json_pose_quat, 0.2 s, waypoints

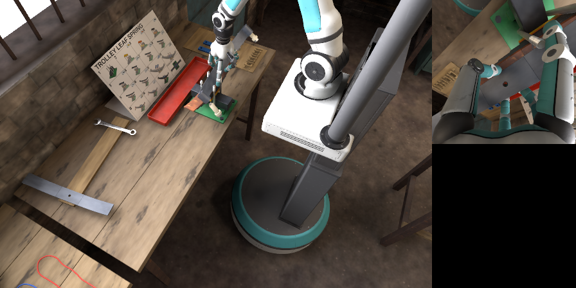R 469 -88 997, 2 0 -100, 100 0 2, 25, tips 0 -21 144, 95 -31 142, 9 10 138, -13 23 145, -92 -32 143. Base. Camera 30 793 1923, 25 -47 -85, -88 -47 0
{"arm": {"position": [0.469, -0.088, 0.997], "rotation": [0.007, 0.705, 0.709, 0.009], "gripper": 0.025, "thumb": [0.000, -0.021, 0.144], "index": [0.095, -0.031, 0.142], "middle": [0.009, 0.010, 0.138], "ring": [-0.013, 0.023, 0.145], "little": [-0.092, -0.032, 0.143]}, "base": [0.000, 0.000, 0.000]}

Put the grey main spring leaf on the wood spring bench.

{"arm": {"position": [0.469, -0.088, 1.000], "rotation": [0.006, 0.705, 0.709, 0.009], "gripper": 0.000, "thumb": [0.000, -0.001, 0.132], "index": [0.090, -0.030, 0.144], "middle": [0.005, 0.007, 0.136], "ring": [-0.003, 0.003, 0.134], "little": [-0.089, -0.029, 0.145]}}
